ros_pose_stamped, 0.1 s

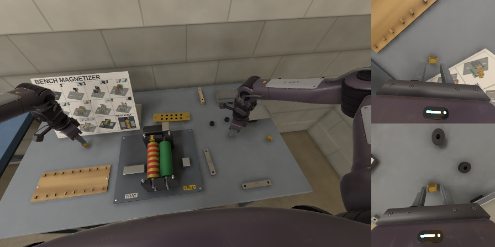R 522 -298 859, 0 0 -100, 85 -52 0, 37. L 544 446 886, 0 0 -100, 63 78 0, 37. Base. Camera 130 -8 1509, 58 -7 -81, -12 -99 0
right_pose: {position: {x: 0.5224, y: -0.2976, z: 0.8590}, orientation: {x: -0.872, y: -0.490, z: 0.000, w: 0.002}}
right_gripper: {position: 0.0367}
left_pose: {position: {x: 0.5438, y: 0.4455, z: 0.8860}, orientation: {x: -0.332, y: -0.943, z: -0.001, w: 0.002}}
left_gripper: {position: 0.0365}
base: {forward: 0.0000, left: 0.0000, turn_left: 0.000}

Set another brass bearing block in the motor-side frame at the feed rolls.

right_pose: {position: {x: 0.5217, y: -0.2970, z: 0.8492}, orientation: {x: -0.874, y: -0.486, z: 0.001, w: 0.002}}
left_pose: {position: {x: 0.5435, y: 0.4455, z: 0.8861}, orientation: {x: -0.332, y: -0.943, z: 0.000, w: 0.002}}
base: {forward: 0.0002, left: -0.0001, turn_left: 0.000}
